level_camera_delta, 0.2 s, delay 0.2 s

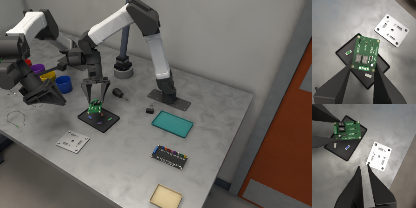R -336 565 655, 44 89 -12, 14 -20 -97, 16. L -236 614 716, 8 84 -53, -100 5 -6, 49. Camera 1549, 0 66 75, 100 -1 0

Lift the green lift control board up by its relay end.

R574507512518512490500 L500501512500503500490
